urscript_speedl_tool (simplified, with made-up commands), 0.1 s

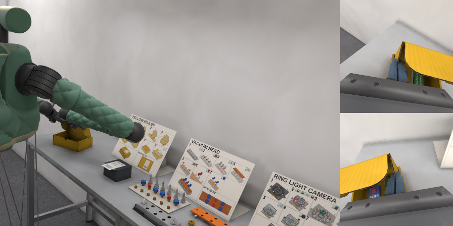R -497 704 2132, 38 61 70, 87 2 -50, 2. L -666 703 2214, 31 61 73, 93 -2 -38, 2. Base. Camera 1704, 3 25 97, 99 -11 0

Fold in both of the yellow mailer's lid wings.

right: speedl(in_tool([-0.097, 0.003, -0.010, 0.06, 0.91, 0.05]), a=5)
right: rq_move(255)
left: speedl(in_tool([-0.097, -0.006, -0.013, -0.04, 0.91, -0.04]), a=5)
left: rq_move(255)
set_base([0.000, 0.000, 0.00])
